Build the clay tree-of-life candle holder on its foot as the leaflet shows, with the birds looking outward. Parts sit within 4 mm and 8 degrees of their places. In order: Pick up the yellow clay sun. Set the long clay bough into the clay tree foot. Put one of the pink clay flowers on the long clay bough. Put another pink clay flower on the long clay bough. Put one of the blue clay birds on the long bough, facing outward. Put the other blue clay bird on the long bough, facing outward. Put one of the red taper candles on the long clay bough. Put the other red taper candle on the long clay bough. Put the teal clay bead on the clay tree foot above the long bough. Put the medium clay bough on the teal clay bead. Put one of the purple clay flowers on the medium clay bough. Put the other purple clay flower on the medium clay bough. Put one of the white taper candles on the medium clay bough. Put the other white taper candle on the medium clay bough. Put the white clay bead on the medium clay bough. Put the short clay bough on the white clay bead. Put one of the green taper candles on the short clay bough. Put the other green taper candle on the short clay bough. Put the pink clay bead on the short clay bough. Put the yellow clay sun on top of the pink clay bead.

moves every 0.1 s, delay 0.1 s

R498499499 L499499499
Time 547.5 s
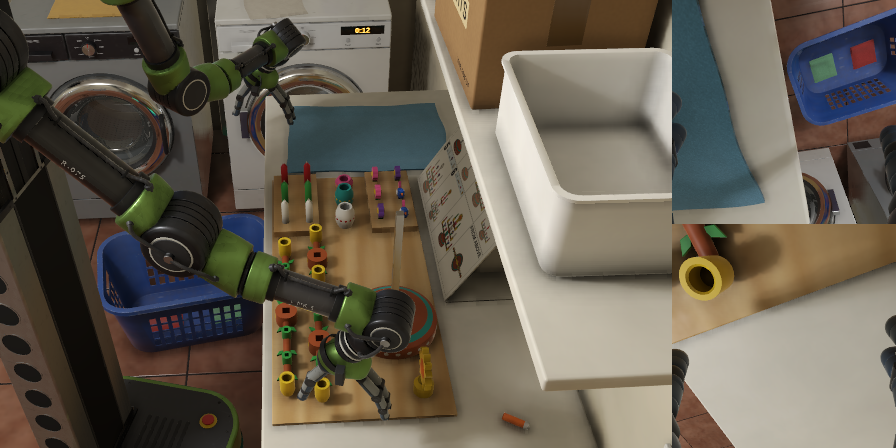C541 R504790459500600500598500479126t500425646i512574647m488574647e442703472 L453790686500600500402500521126t500575645i512426647m488426647e416727615

B502495502
B507484506
B512472511
R500501495 B513468513
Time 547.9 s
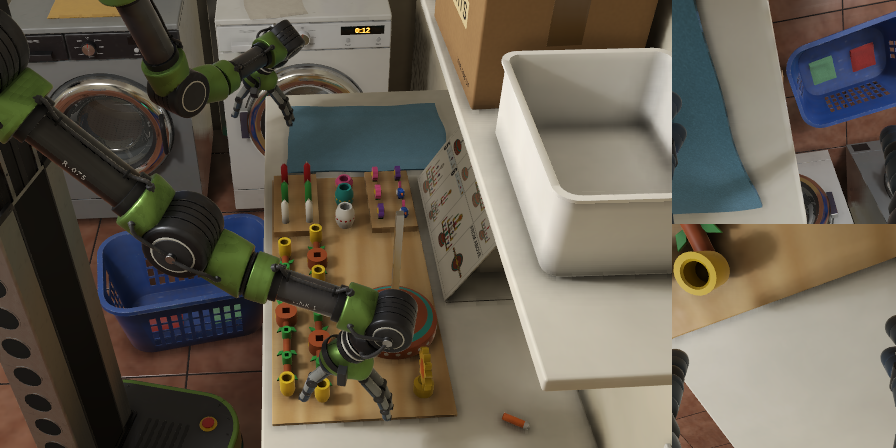C541 R506789456500600499598500481126t500425646i512574647m488574647e444703467 L452791682500600499402500519126t500575645i512426647m488426647e416727609

B511474510
hold
hold
hold
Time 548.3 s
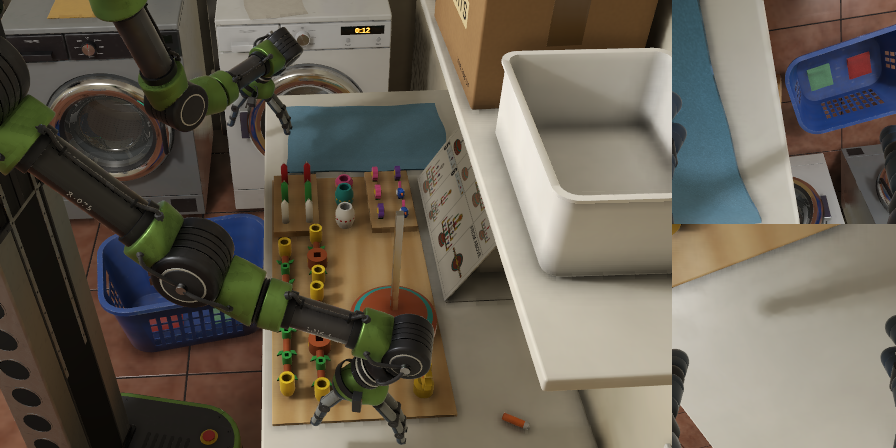C541 R510791448500600501598501483126t500425646i512574647m488574647e447704461 L452789672500600501402499517126t500575645i512426647m488426647e417727603

hold
L499500501
hold
hold
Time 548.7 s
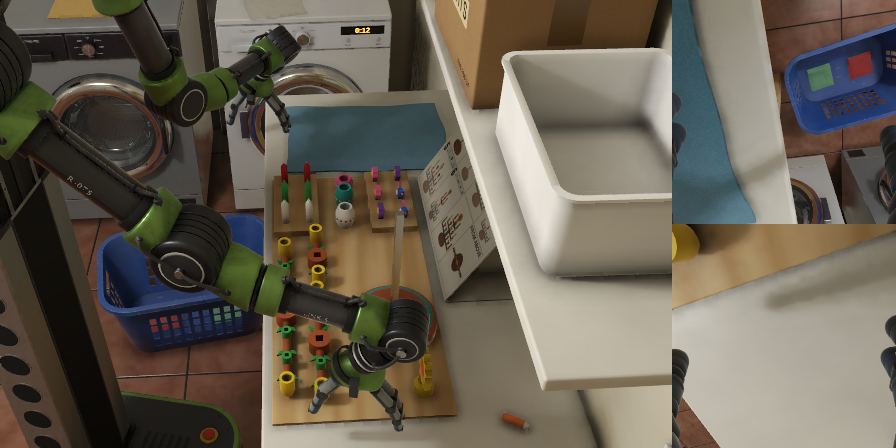C541 R509790452500600499599500483126t500425646i512574647m488574647e447703462 L451791676500600499401500517126t500575645i512426647m488426647e416727604

hold
hold
hold
hold
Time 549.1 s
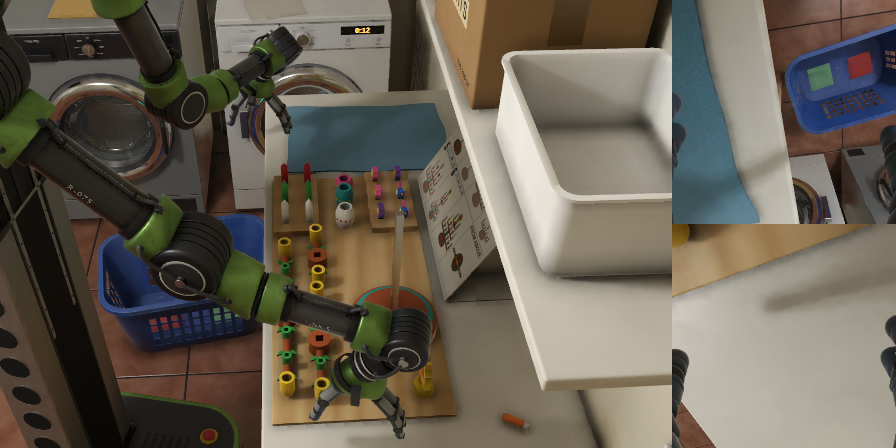C541 R509790450500600500598500483126t500425646i512574647m488574647e447704461 L451790675500600500402500517126t500575645i512426647m488426647e417727603

hold
hold
R500500498500499500500t500501500i500499500m500499500 L500498497500501500500t500499500i500501500m500501500
R504499500500492498500t500509500i500491500m500491500 L501496491500504500500t500491500i500509500m500509500
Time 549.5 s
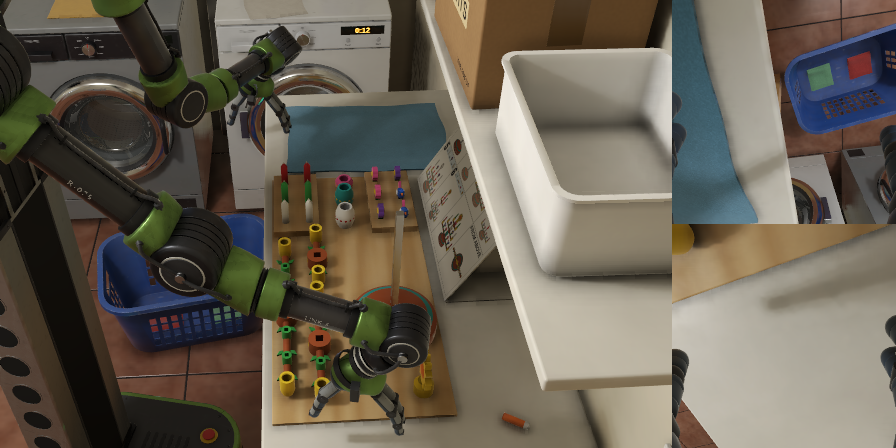C541 R509790451500600500599500483126t500425646i512573647m488573647e447703461 L451790675500600500402500517126t500575645i512426647m488426647e416727603

R510497504499484495500t500512500i500488500m500488500 L504495483500509499500t500488500i500512500m500512500
R512494507499475495500t500511500i500489500m500489500 L508492471499517498500t500489500i500511500m500511500
R512492509499469496500t500510499i500490499m500490499 L513489460498524497500t500489500i500511500m500511500
R512491510499464497500t500511500i500489500m500489500 L518487449497531497500t500489500i500511500m500511500
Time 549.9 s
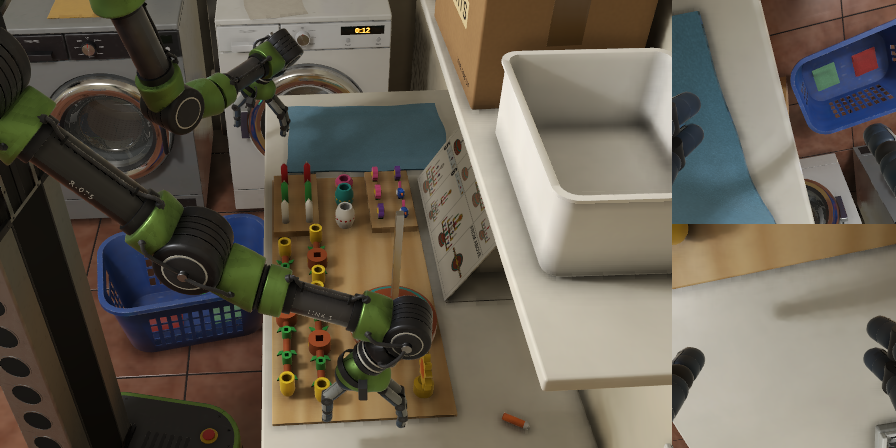C541 R513789452504600500600496506103t500439646i512559647m488559647e447704464 L454788668501600499405501532104t500561646i512440647m488440647e413729597

R513490511499461497500t500511500i500489500m500489500 L521486441497535496500t500489500i500511500m500511500
R513490512499459497500t500512500i500488500m500488500 L523485437497538495500t500489500i500511500m500511500
R513489512498458497500t500511500i500489500m500489500 L523485435496539495500t500489500i500511500m500511500
R512489513498458496500t500511500i500489500m500489500 L523485435495539495500t500500499i500500499m500500499
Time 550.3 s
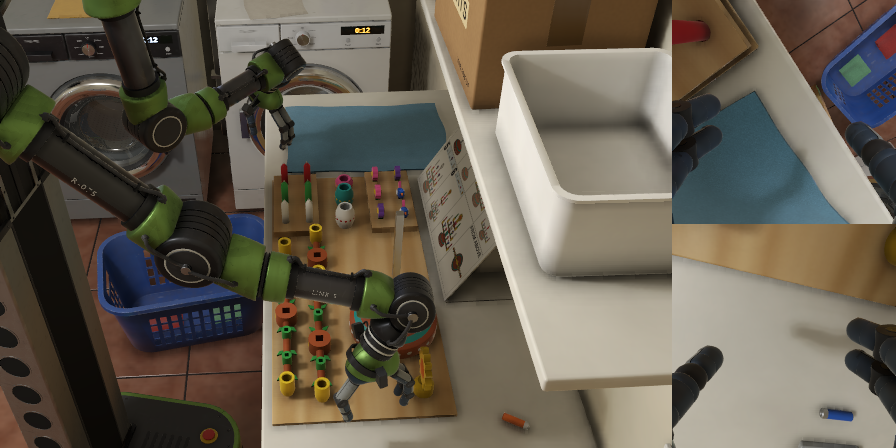C541 R518786456507600501587493548075t500453646i512545647m488545647e446705469 L461784648504600495426507567076t500547646i512454647m488454647e405731585

R512489512498458496500t500511500i500488500m500488500 L523486435495539494500t500492500i500506500m500506500
R513489513499458497500t500503500i500498500m500498500 L523487435494539494500t500497500i500503500m500503500
R513489512498458497500t500509499i500493499m500493499 L524488435494539493500t500495500i500505500m500505500
R514489513498458497500t500503500i500496500m500496500 L523489434493539493500t500492499i500507500m500507500
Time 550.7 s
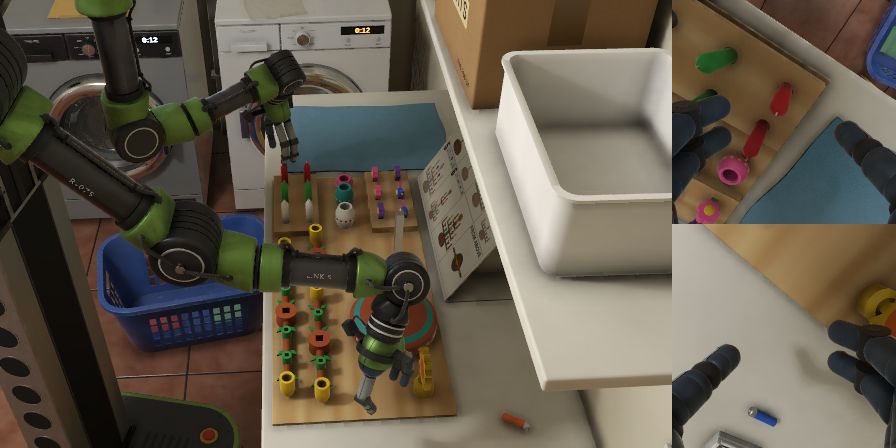C541 R523783461510599504556491583058t500462646i512537647m488537647e442709473 L469780627506599487462514591068t500543646i512458647m488458647e396731579

R513489512498458496500t500505500i500495500m500495500 L523490433493539493500t500481496i500514498m500514498
R513489512499458497500t500510498i500492499m500492499 L521491433493539492500t500496500i500504500m500504500
R513489512499458496500t500501500i500499500m500499500 L520492432493538492500t500506501i500496500m500496500
R513489512499458497500t500499500 L518493432492538491500i500493501m500493501
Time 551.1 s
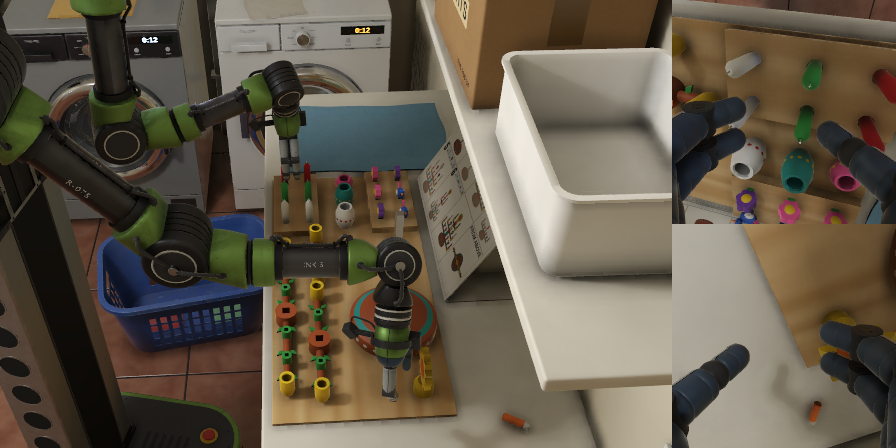C541 R527779465510599508512491599042t500471645i512530646m488530646e438712475 L476777606505597478505522597053t500535645i512464646m488464646e390730579

R514489512498458496500 L516495431492538491500
R514489512498458496500i500501500m500501500 L514497431492538491500
R514489513499458496500 L512499430492538490500
R514489513499458496500 L508501430492538490500
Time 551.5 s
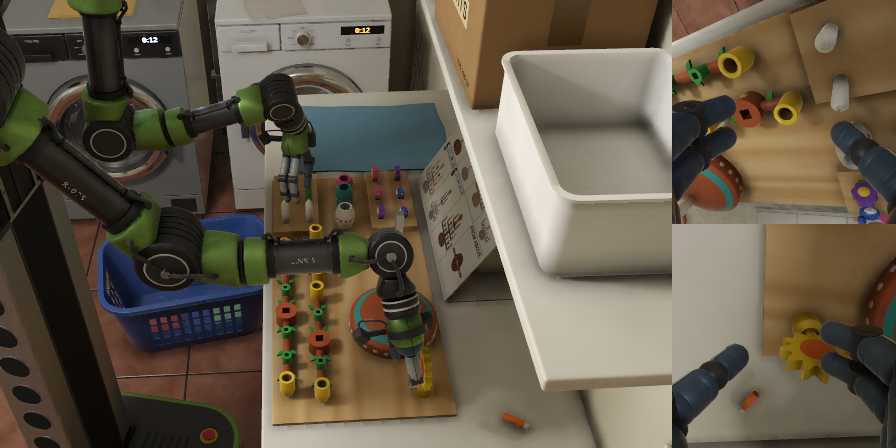C541 R532776469509599511465493593048t500467645i512532646m488532646e434714475 L481776584503595469546526585063t500541646i512460647m488460647e386730581

R513490512499458496500 L505502429493538489500
R514489512499458496500 L502504429493537489500
R514489512499458496500 L499506429493537488500
R514489511499460496500 L495508430493537488500
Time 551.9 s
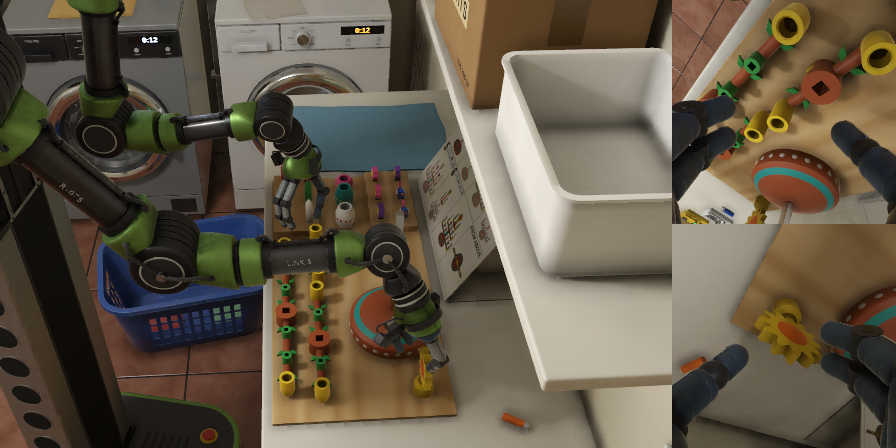C541 R537773473507599514426496567048t500467645i512532646m488532646e434715475 L483777561499593462580524556063t500541646i512460647m488460647e384730584

R513490510499463496500 L492510432493536488500
R511491509499467497500 L489510437494534488500
R509492508499472497500 L487511443495531489500
R505494505499481498500 L487509453496525490500
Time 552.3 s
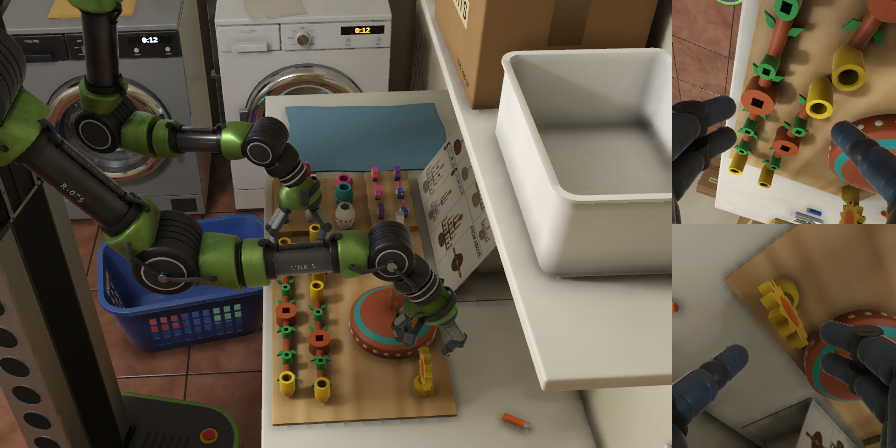C541 R541770476504599514406499535048t500467645i512532646m488532646e435714473 L480780540495591459597515520063t500541646i512460647m488460647e384729587

R502496503 L489508464497519492500
R500498501 L492505477498512495500
hold
hold
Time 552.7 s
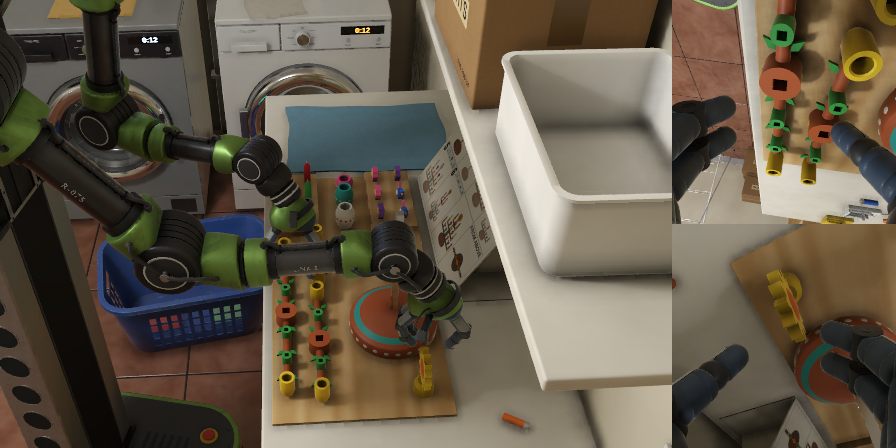C541 R542770477504599514403500526048t500467645i512532646m488532646e436714473 L477782531494590458600508502063t500541646i512460647m488460647e384729589

hold
hold
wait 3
R497499500
L498499500
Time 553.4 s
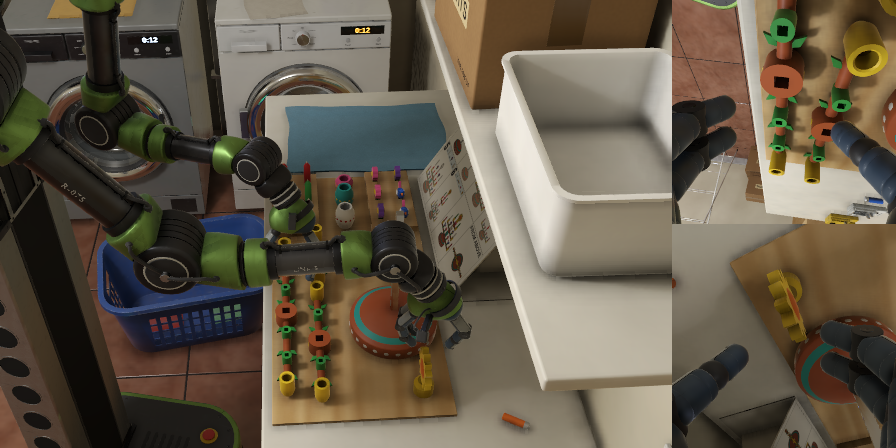C541 R542770477504599514404500526048t500467645i512532646m488532646e436714473 L477782530494590457600508502063t500541646i512460647m488460647e384729589

hold
hold
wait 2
R499501500 L499502500
R499507500e502508500 L499508500e502509499
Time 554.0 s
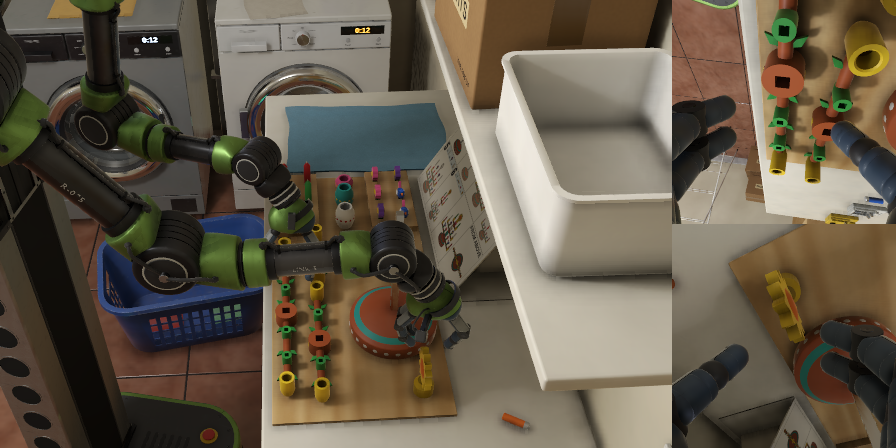C541 R541770477504599514404500526048t500467645i512532646m488532646e435714473 L477782530494590457600508502063t500541646i512460647m488460647e384729589

R499515500e502516500 L499516500e502518499
R499521500e502523500 L499521500e501524499
R499520500e502521500 L500520500e501523499
R499513500e501514500 L500513500e501515499
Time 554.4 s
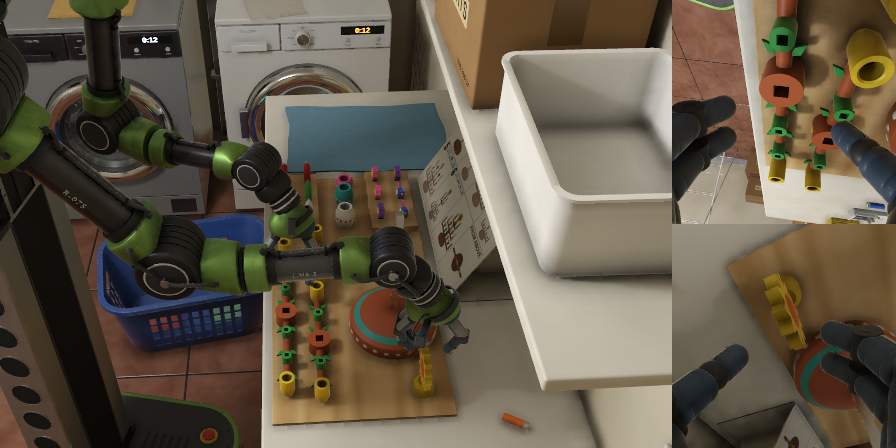C541 R541775477504599514404500526048t500467645i512532646m488532646e435720473 L477787530494590457600508502063t500541646i512460647m488460647e384735589

hold
hold
hold
R497511501501500500500t500503500i500497500m500497500 L495510493t500497500i500503500m500503500
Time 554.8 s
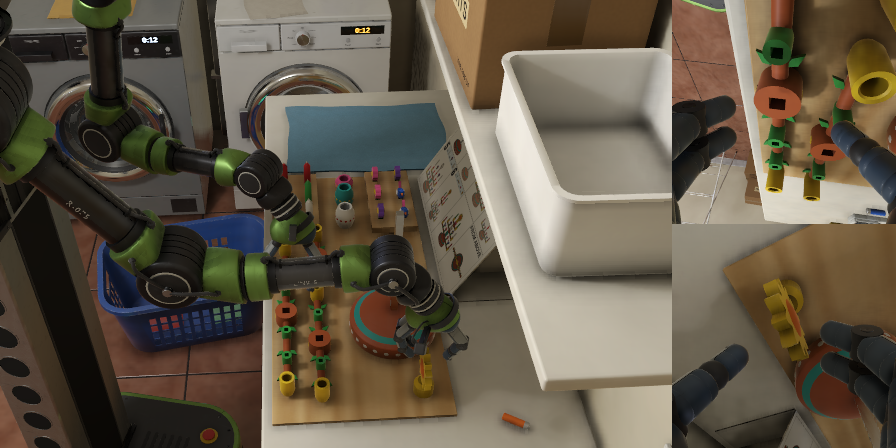C541 R541777477504599514404500526048t500467645i512532646m488532646e435722473 L477790530494590457600508502063t500541646i512460647m488460647e384737589

R497522501t500505500i500495500m500495500 L493520486t500495500i500505500m500505500
R497532502 L492529482t500495500i500505500m500505500
R499534503t500505500i500495500m500495500 L494531482t500495500i500505500m500505500
R499528504t500501500i500499500m500499500 L496527487t500496499
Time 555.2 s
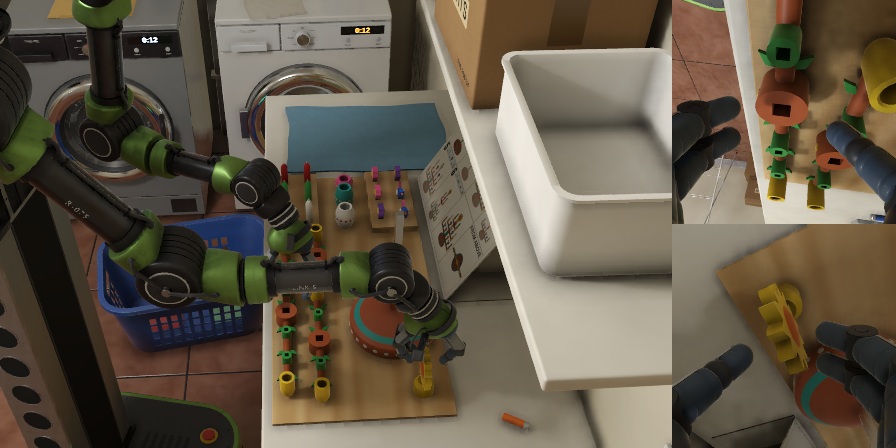C541 R541784478504599515404500526039t500472645i512528646m488528646e436721473 L475796526494590458600508502054t500536646i512465647m488465647e385737590

R499520503t500507498i500494499m500495499 L497519491t500489498i500509499m500509499
R499510502t500502500i500498500m500498500 L498511495t500496499i500503499m500503499
Rt500506499i500495499m500495499 Lt500501501i500499500m500500499
Rt500499501i500500501m500500501 Li500497500m500497500
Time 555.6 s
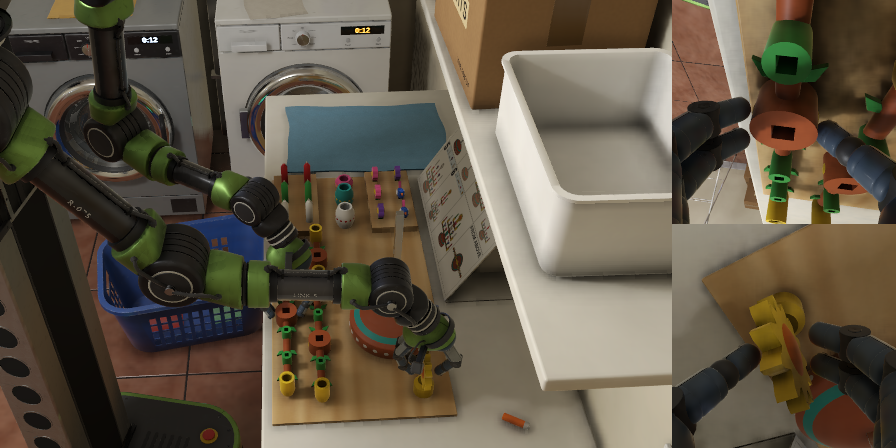C541 R541791478504599515404500526031t500476645i512524646m488524646e436721474 L475802523493590457600508502041t500529644i512470646m488471646e387737590

R499500500
R499500500 Lm500499501
Lt500501500
Rt500504501i500494500m500494500 Lt500495499i500504500m500504500
Lt500495500m500505500
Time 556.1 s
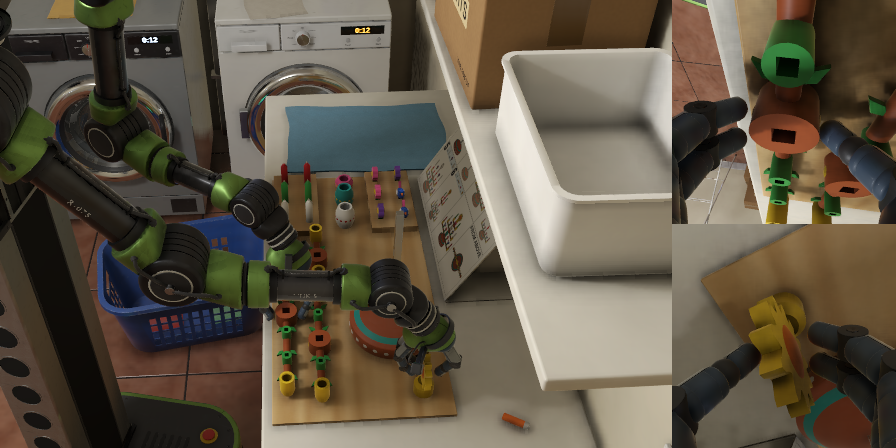C541 R541791478504599515404500526030t500476645i512523647m488523647e436721474 L475802523494590457600508502046t500532646i512468646m488468647e387737590

Rt500505500i500494500m500494500 Lt500495500i500504500m500505500
Rt500506500i500494500m500494500 Lt500495500i500504500m500505500
Rt500506500i500494500m500494500 Lt500495500i500504500m500505500
Rt500506500i500494500m500499500 Lt500499500i500504500m500505500
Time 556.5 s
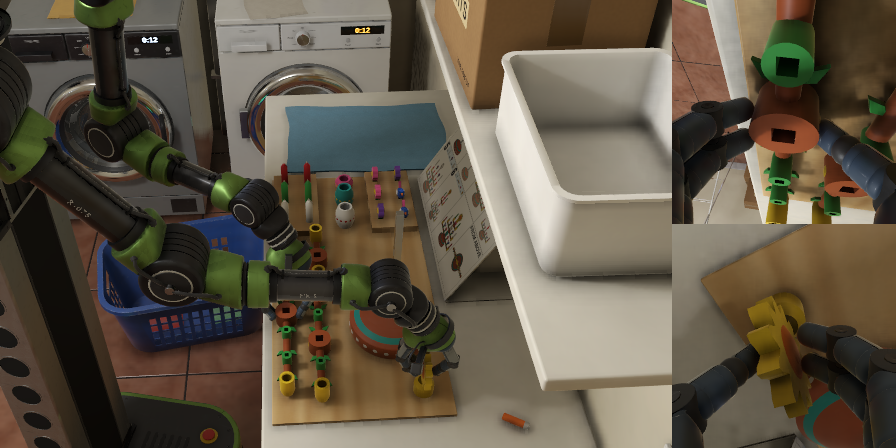C541 R541791479504599515404500526016t500483646i512515647m488517647e436721474 L475802523494590457600508502035t500526646i512473646m488474647e387737590

Rt500500499i500494499m500501499 Lt500501500i500504500m500501500
Ri500494499 Lt500496499i500502500m500503499
Rt500510496i500494497m500491497 Lt500486496i500507498m500509497
Rt500519493i500490496m500486496 Lt500479492i500513496m500515495
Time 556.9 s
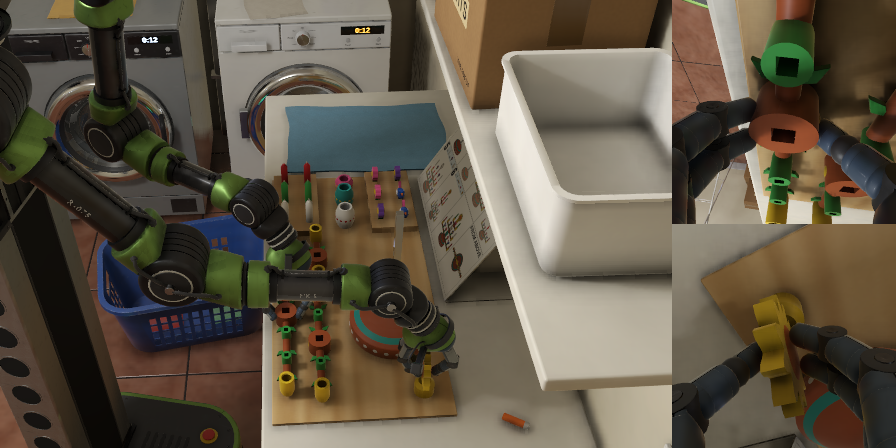C541 R541791478504599515404500526014t500483645i512511647m488517646e436721474 L475802523494590457600508502033t500525645i512475646m488475646e387737590

Rt500516494i500492496m500488496 Lt500478491i500516495m500517495
Rt500515494i500489495m500488496 Lt500479492
Rt500515494i500488495m500486496 Lm500518495
hold
Rm500487495
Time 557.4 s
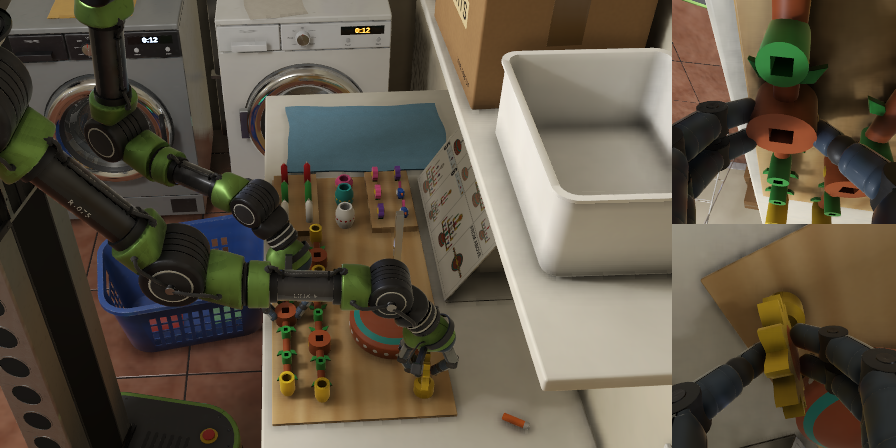C541 R541791478504599515404500526012t500485645i512512647m488516647e436721474 L475802523494590457600508502031t500523644i512475646m488475646e387737590

Rm500487495
hold
hold
R499492500t500517493i500487495m500486495 L499491500
R498486499500501499500 L499480500
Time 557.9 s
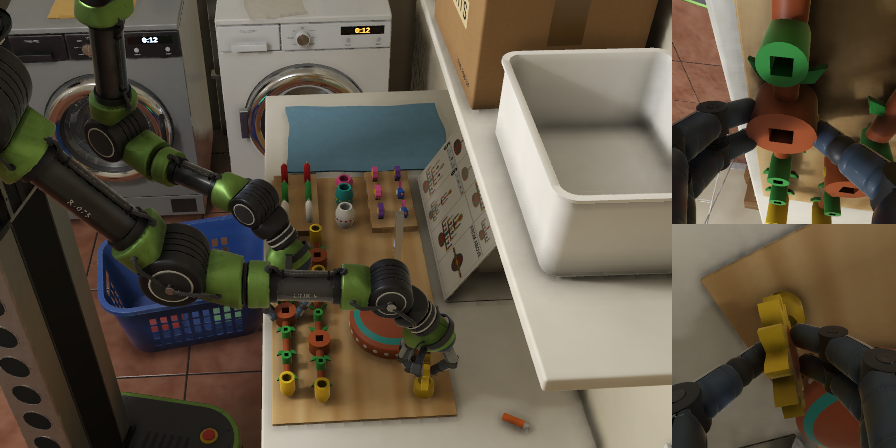C541 R541791478504599515404500526012t500485645i512512647m488516647e436721474 L475802523493590457600508502031t500523644i512475646m488475647e387737590

R495481492500504499500m500485494 L503464499
R490479482500507499500i500486494 L508450499
R483476467500512500500t500518492m500484493 L514439498
R477475454500516500500t500520491i500484493m500482492 L519433497
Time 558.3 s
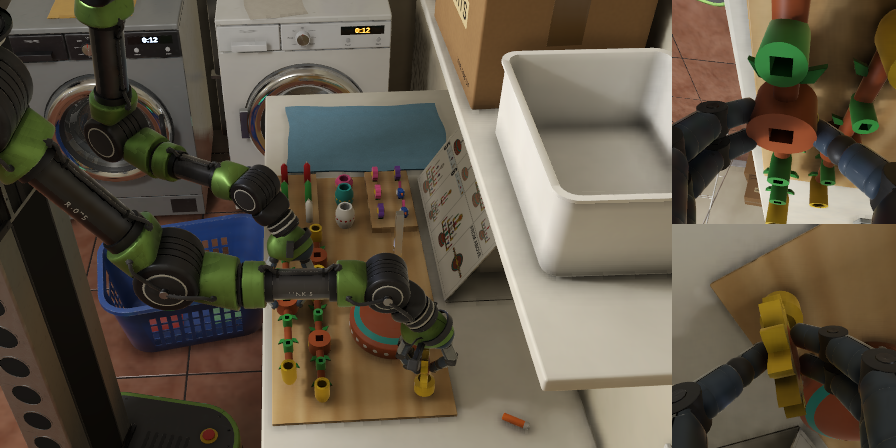C541 R539785474506599515405500533011t500485645i512512647m488516647e432724472 L477789523494590457600508502031t500523644i512475646m488475647e387738589

R473474443500518500500i500483492m500481492 L522431495
R471475438500519500500 L524432495
R470476436500520500500 L526432496
R469477436500519501500 L528433496
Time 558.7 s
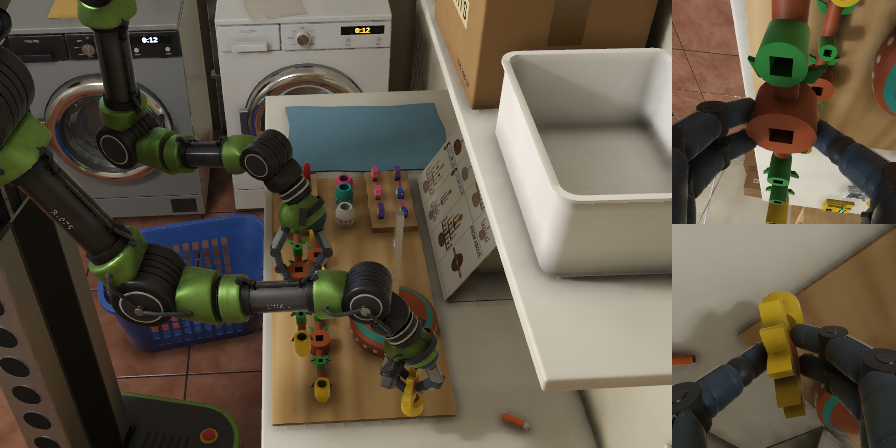C541 R530777455509599514414501551011t500486645i512512646m488515647e424728467 L485767522494590457600508502031t500523644i512475646m488475647e397739583

R470477437500519501500 L531434496
R471479440500517501500 L534436497
R476483449500514500500 L538438497
R481488461499510500500 L541441497
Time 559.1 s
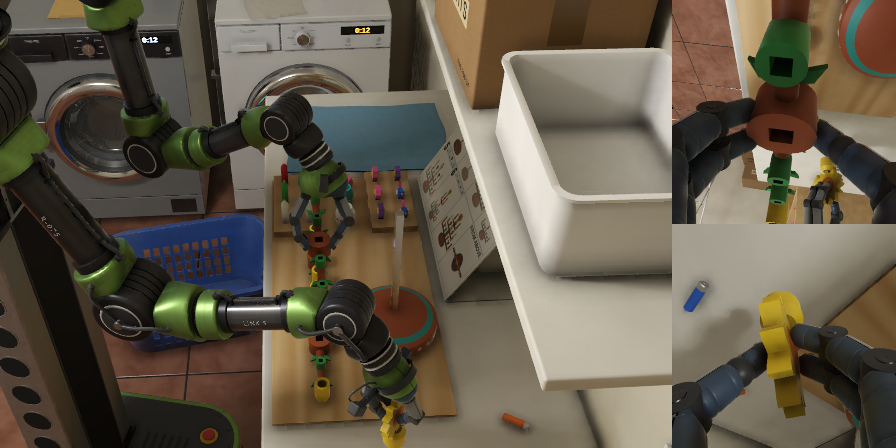C541 R522770435511599512426500567011t500486645i512512646m488515647e420730462 L496747520494590457600508502031t500523644i512475646m488475647e413738575

R489492477499506500500 L545444498
R494495489 L548447498
L551452499
L553458499
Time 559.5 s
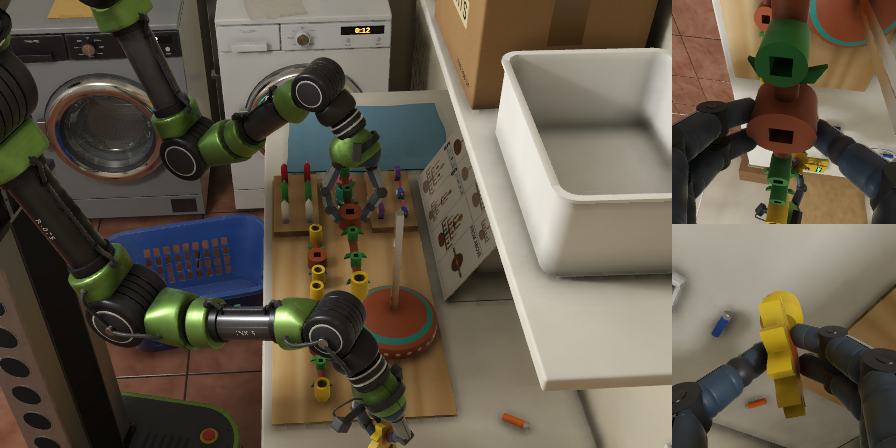C541 R519769429512599511429500571011t500486645i512512646m488515647e419730461 L511730519493590457600508502031t500523644i512475646m488475647e434731568

L550468500
L544479500
L531492500t500481494i500517495m500518494
L518502501
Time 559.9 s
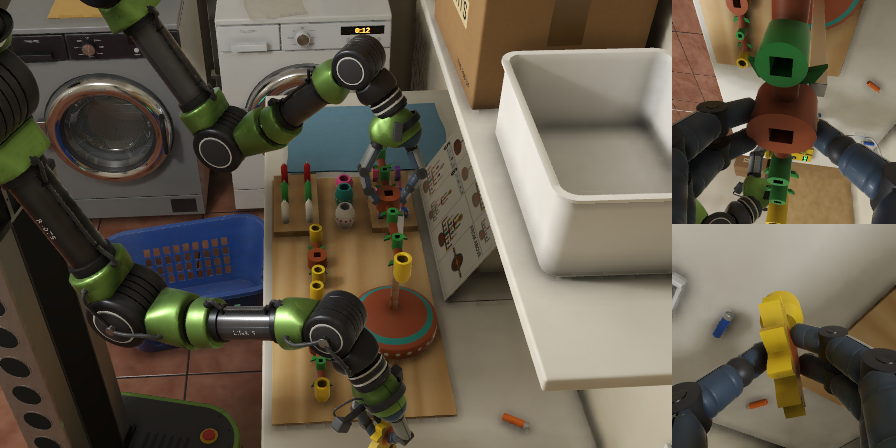C541 R519769429511599511429500571011t500486645i512512646m488515647e419730461 L526722519493590458600509502031t500524645i512475646m488475647e448724565

L508505501
hold
hold
L499499501
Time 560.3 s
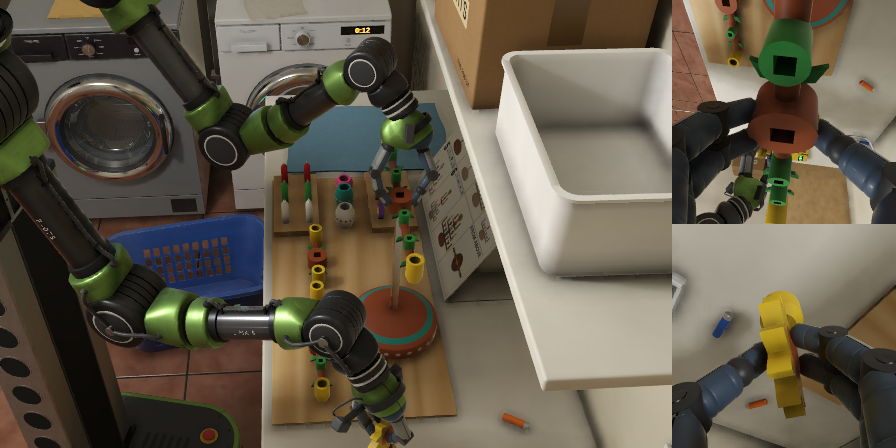C541 R519768429512599511429500571011t500486645i512512646m488515647e419730461 L529724519493590457600508502031t500524645i512476646m488476646e449723565

hold
Ri500484493m500480491
hold
hold
L498498502
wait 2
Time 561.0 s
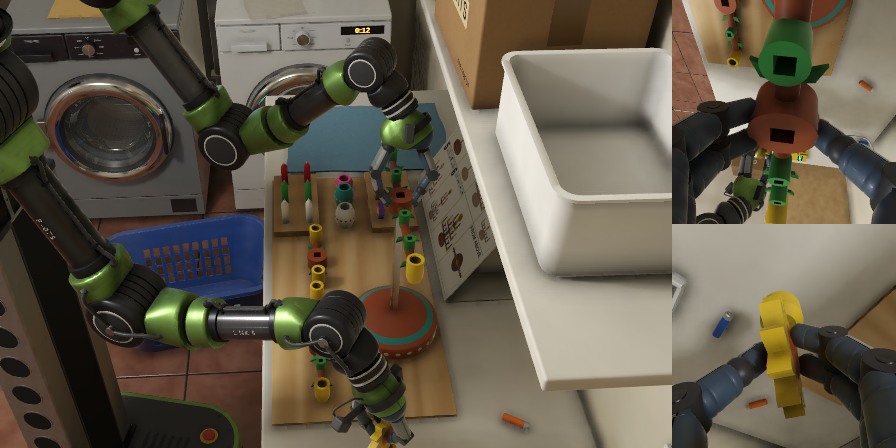C541 R519768429512599511429500571011t500485645i512512646m488515647e419730461 L529724519494590457600508502031t500524645i512476646m488476646e449724565

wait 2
L499500501
L499502501
L500504501
L500504500
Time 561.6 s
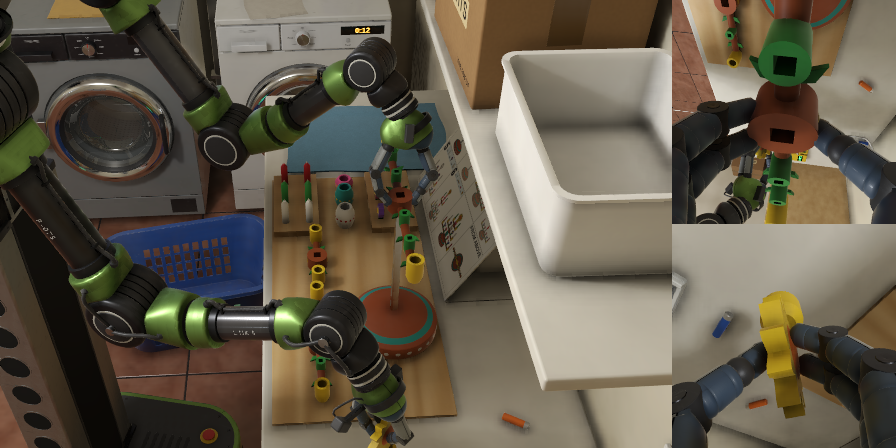C541 R519769429512599511429500571011t500485645i512512646m488515647e419730461 L529724519494590457600508502031t500524645i512476646m488476646e449724565

L500505500
L499505501
L499505501
L499504501
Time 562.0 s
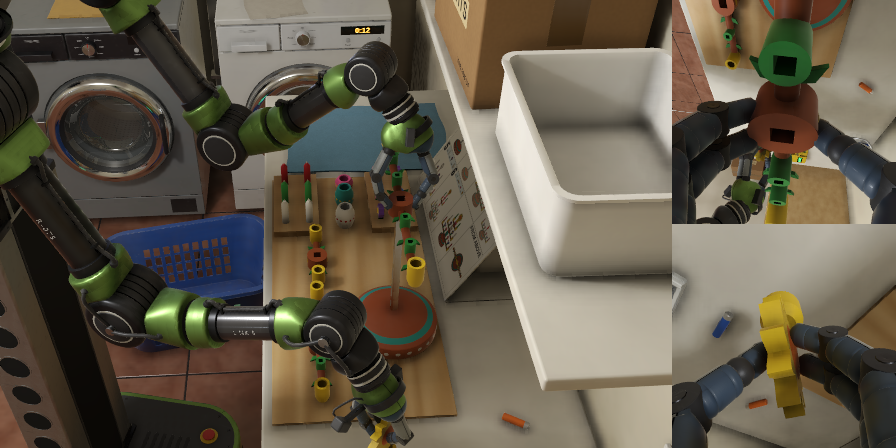C541 R519769429512599511429500571011t500485645i512512646m488515647e419730461 L529726519493590457600508502031t500524645i512476646m488476646e448724565

L499504501
L499504501
L499505501
L498505501
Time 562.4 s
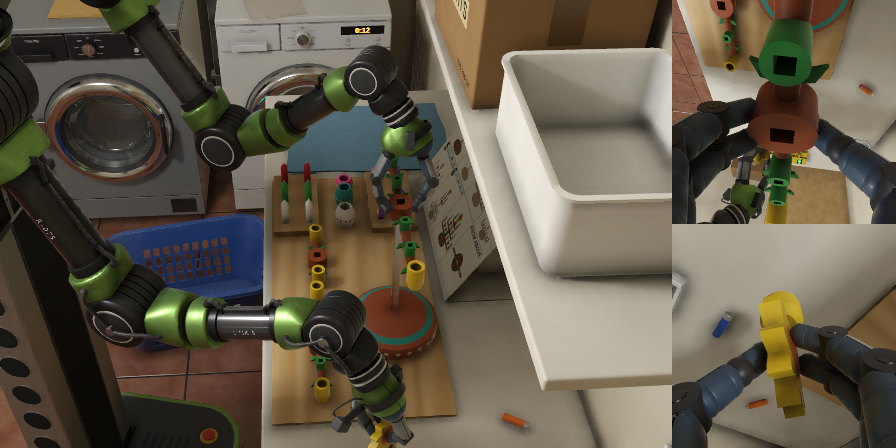C541 R519768429512599511429500571011t500485645i512512646m488515647e419730461 L529728519494590457600508502031t500524645i512476646m488476646e447725566

hold
Rt500519492m500479490
hold
hold
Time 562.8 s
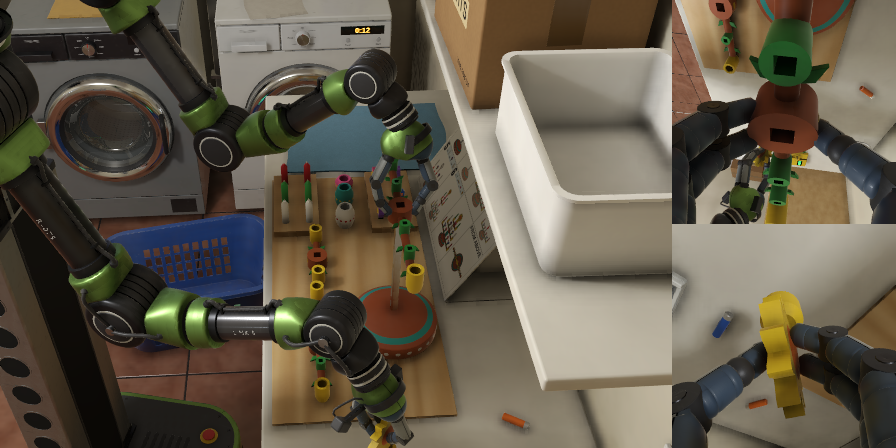C541 R519769429511599511429500571011t500485645i512512646m488515646e419730461 L529730519494590457600508502031t500524645i512476646m488476646e446725566

L499506501
L499514501
L499529501500500501500
L499541501
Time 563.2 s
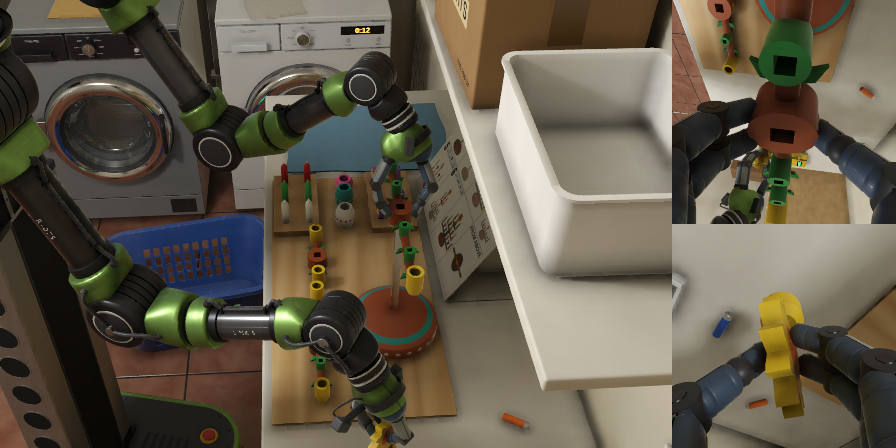C541 R519768429512599511429500571011t500485645i512512646m488515646e419730461 L529732519494590457600508502031t500524645i512476646m488476646e445726566

L499553501
L499560501
L499564501
L499565501
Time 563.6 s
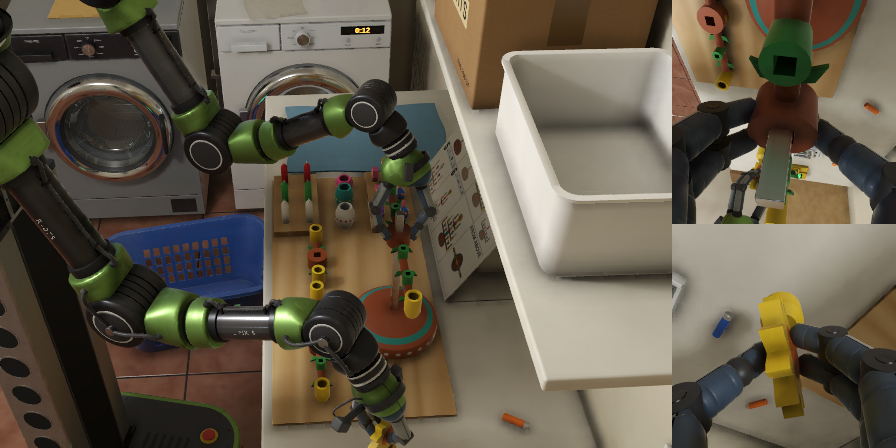C541 R519768429512599511429500571011t500485645i512512646m488515646e419730461 L529749519492590458600509502031t500524645i512476646m488476646e439730569

L498566501
L498565501
L498563501
L499558501
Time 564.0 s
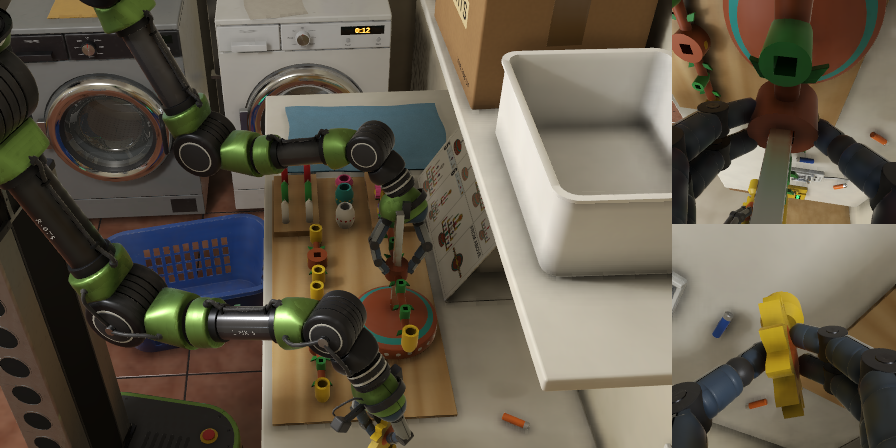C541 R519769429512599511429500571011t500485645i512512646m488515646e419730461 L529771519492590458600509502031t500524645i512476646m488476646e434732570

L498547501
L498535501
L498522501
L499512501
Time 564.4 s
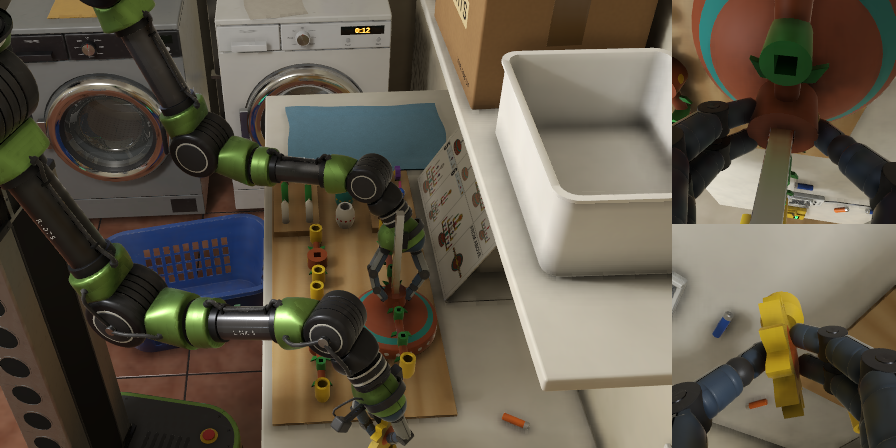C541 R519768429512599511429500571011t500485645i512512646m488515646e419730461 L529786519492590457600509502031t500524645i512476646m488476646e433732570

L499505500
hold
hold
hold
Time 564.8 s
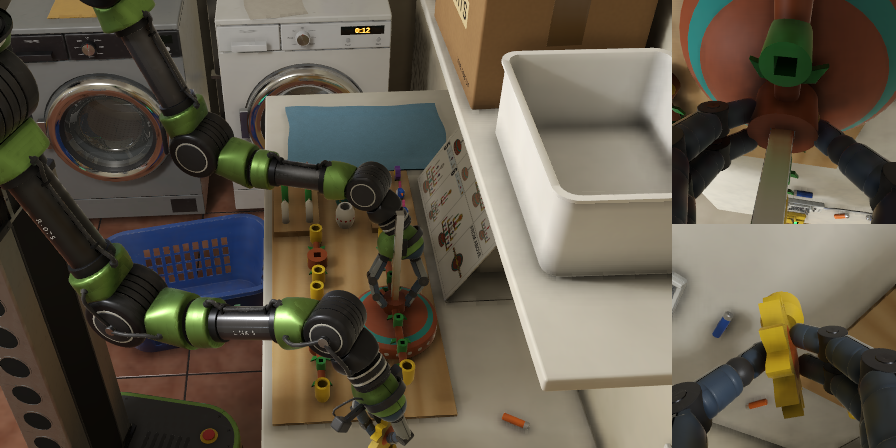C541 R519768429512599511429500571011t500485645i512512646m488515646e419730461 L529789519493590457600509502032t500524645i512475646m488475646e433732570

L499499501t500485495i500513496m500513496
Lt500495499i500504499m500505499
Lt500501500i500499500m500499500
Lt500502500i500498500m500498500
Lt500503500i500497500m500497500
Lt500504500i500496500m500496500
Lt500508500i500493500m500493500
L499498501
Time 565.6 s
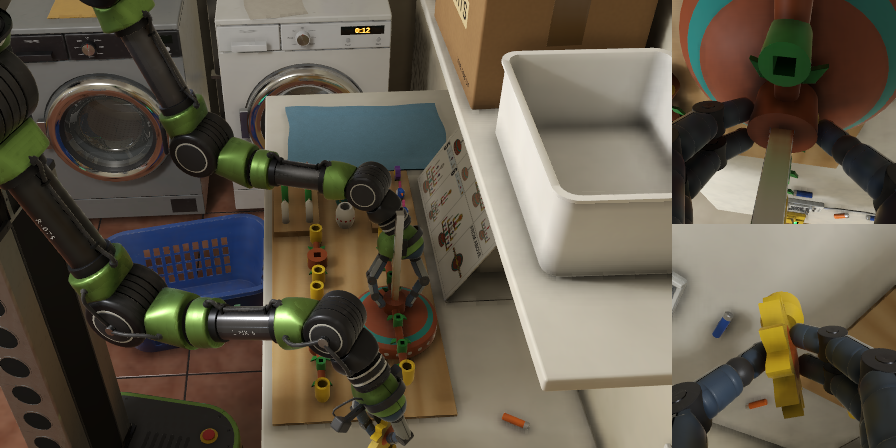C541 R519768429512599511429500571011t500485645i512512646m488515646e419730461 L529789519493590457600509502040t500529645i512471646m488471647e433732570

L499493504
L500486507
L499481513502500500500
L499478519505499500500
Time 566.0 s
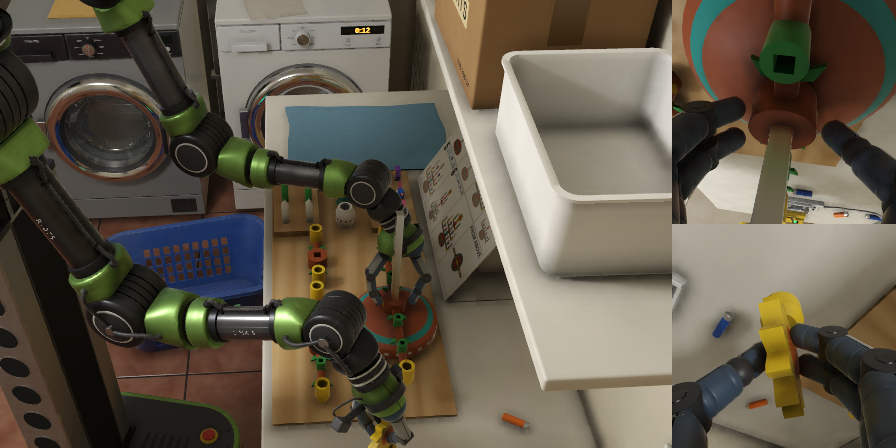C541 R519768429512599511429500571011t500485645i512512646m488515646e419730461 L529786520493590458600509502051t500534645i512466646m488467647e433732571

L497477531509497499500
L495477543512495499500
L493480554515494499500
Rt500518493m500479489 L492484561517494500500
